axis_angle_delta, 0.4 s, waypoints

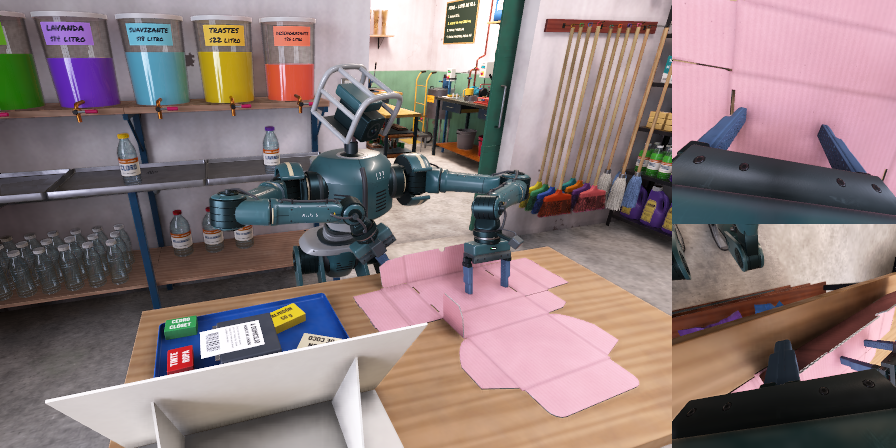R 358 -6 886, 6 51 -86, -5 86 51, 0. L 486 219 867, 23 0 -97, 0 -100 0, 100. Base. Camera 1210 -424 1429, -87 27 -40, 30 95 0

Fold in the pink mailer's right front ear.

right position: 6.6 2.8 1.6; rotation: -0.81 0.55 0.19 0.3
left position: -0.2 0.0 -1.1; rotation: -0.52 0.77 -0.36 1.2
base: 0.0 0.0 0.0
